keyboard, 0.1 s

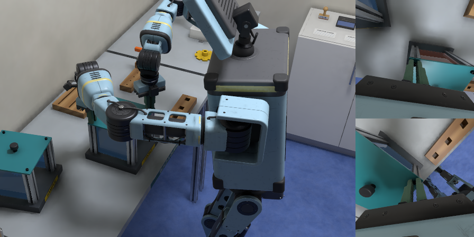R -72 1138 1511, 0 100 0, 87 0 49, 9. L -280 1139 1426, 0 100 0, 45 0 90, 8. Base. Camera 1325, 2 62 78, 100 -3 0

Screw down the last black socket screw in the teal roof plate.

R> e7 x9 L> e7 x8
